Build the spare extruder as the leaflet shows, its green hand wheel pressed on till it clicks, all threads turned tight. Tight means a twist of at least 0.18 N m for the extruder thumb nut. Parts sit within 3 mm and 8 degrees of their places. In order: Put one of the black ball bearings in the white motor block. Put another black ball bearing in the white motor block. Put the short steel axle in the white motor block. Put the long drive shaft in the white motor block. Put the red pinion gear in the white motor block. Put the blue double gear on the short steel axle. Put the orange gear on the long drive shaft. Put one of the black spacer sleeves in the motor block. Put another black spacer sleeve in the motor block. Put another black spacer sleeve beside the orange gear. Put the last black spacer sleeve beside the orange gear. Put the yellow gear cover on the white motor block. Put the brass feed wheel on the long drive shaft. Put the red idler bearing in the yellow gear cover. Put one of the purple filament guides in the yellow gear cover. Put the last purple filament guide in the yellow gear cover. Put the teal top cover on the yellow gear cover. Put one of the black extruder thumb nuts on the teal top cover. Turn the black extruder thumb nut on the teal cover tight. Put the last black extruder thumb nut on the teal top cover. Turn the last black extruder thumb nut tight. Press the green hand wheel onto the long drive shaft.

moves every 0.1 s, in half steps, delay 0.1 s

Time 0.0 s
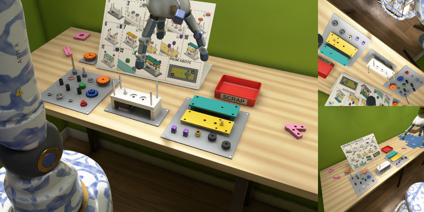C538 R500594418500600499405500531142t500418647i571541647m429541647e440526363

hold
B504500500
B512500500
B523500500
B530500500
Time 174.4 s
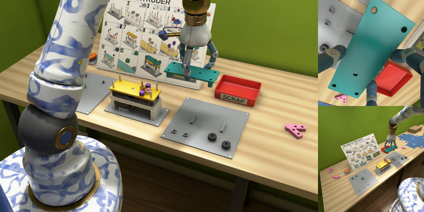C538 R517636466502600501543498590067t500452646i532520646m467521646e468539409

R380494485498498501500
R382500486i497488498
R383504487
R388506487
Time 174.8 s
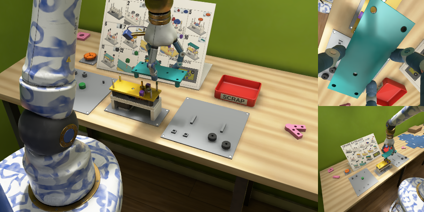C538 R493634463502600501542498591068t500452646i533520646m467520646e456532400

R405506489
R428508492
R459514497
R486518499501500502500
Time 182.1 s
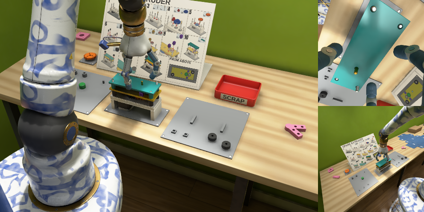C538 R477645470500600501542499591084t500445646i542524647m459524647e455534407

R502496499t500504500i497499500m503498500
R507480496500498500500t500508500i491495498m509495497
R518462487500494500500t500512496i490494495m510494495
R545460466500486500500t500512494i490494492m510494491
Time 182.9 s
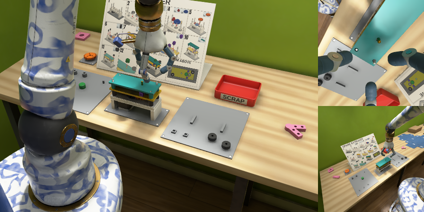C538 R491638461500600501530499595051t500465637i528516634m472516634e456532400

R592528436497476499500t500498500i499499498m501499498
R590534436497478499500t500499497
R587538439499478498500t500505495i498499499
R587544439499476498500i497498498m503498498
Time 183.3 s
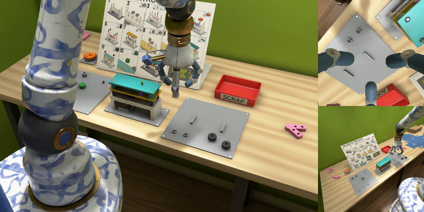C538 R510643447499600500513500599048t500466636i527515633m473515633e464533399

R584552441499476498500t500506498i493496497m507496497
R575562446499476498500t500501500i499500500m500500501
R564570455501478497500t500501499i497498499m503498499e567534500
R543572470501482497500t500499500i504502502m497502502
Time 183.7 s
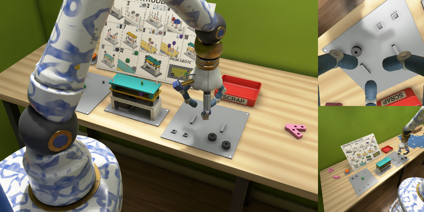C538 R527654435499600500496500600037t500472633i522513631m478513631e476538400

R523566484499488498500t500499500
R507550496m497502501
R501532502
R498514501
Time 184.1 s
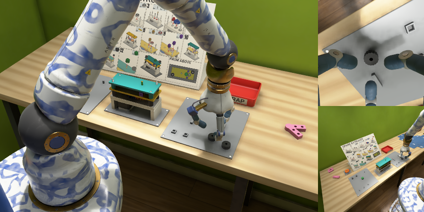C538 R533668431499600500487500599042t500471633i525514632m475514632e486545401

hold
R500500500
hold
Rt500504500i498499500m502499500
R500508500t500507500i496498500m504498500
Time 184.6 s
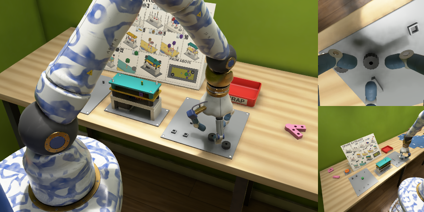C538 R533670431500600500487500599043t500470633i526515632m474515632e487546402

R500516500t500506500
R500522500502500499500t500504500i496498500m504498500
R499520503t500503500i496498500m504498500
R498516501i496498500m504498500
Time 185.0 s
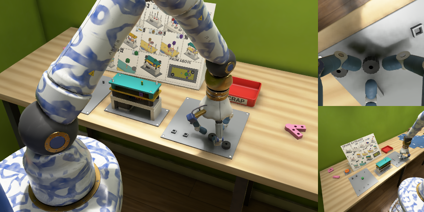C538 R533673431500600500487500599033t500477633i522513632m478513632e488547403

R500512500t500502500i496498500m504497500
Rt500503500i496498500m504497500
Rt500503500i496498500m504497500
Rt500504500i496497500m504498500
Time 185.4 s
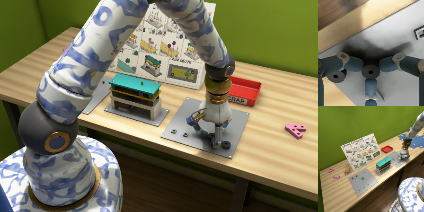C538 R533675431500600500487500599024t500480633i517510632m483510632e490548403

Rt500499500i500499500m501500500
Rt500501498i497498497m504498497
Rt500504496i493496495m507496495
Rt500507496i491495494m509495494
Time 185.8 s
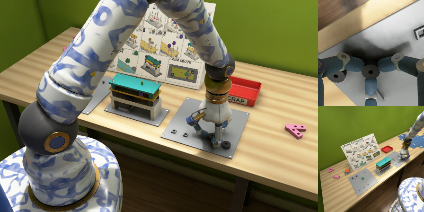C538 R533675431500600500487500599022t500480633i516509632m484509632e489548403

Rt500506497m508496495
hold
hold
R500486500
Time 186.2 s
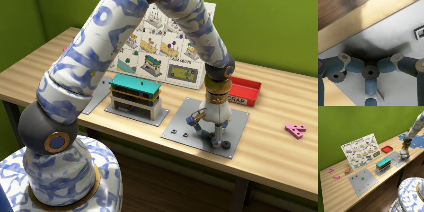C538 R533675431500600500487500599020t500481632i516509632m485508631e490548403

R497472502500496500500
R484456512500476500500
R469446525499450498500
R453444539499428498500
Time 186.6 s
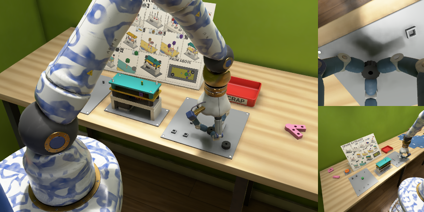C538 R531669433500600501476500597020t500481632i516509632m485508631e487545402

R446450546498414501500
R441454549498410501500
R438454548498408501500
R438452548500408500500
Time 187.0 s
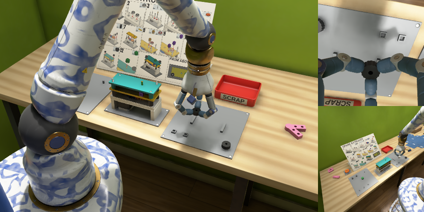C538 R519658442501600500425500566020t500481632i516509632m485508631e479540399

R439452550500408500500
R442454551500410500500
R440456552498410501500m507495496
R437460551498408501500
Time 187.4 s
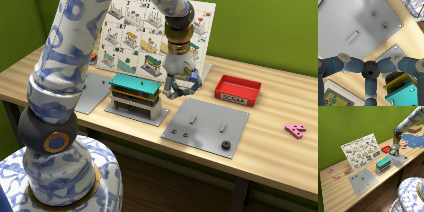C538 R507648453501600500400501505020t500481632i516509632m485508631e473536397

R437464551500412500500
R442474548501426502500
R453486539499446503500
R472504523501472502500
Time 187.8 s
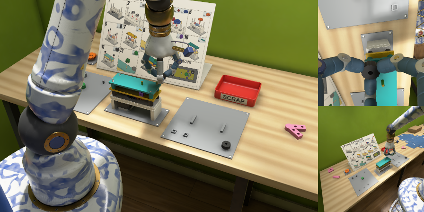C538 R494642463500600500413500450020t500481632i515509632m485508632e470535397

R489514509500490500500
R500514500
R503510501
hold
